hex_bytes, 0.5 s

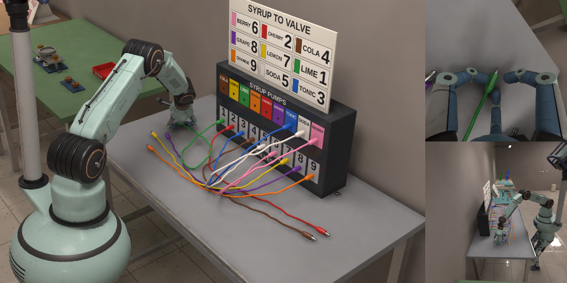R -134 1086 1921, -11 83 54, 75 -29 60, 30, tips 0 -23 133, 20 11 133, -20 12 133. Base. Camera 1101, 0 52 85, 100 0 0

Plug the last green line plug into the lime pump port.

88D85762A800800800CA3800800800800800800800800800800800800
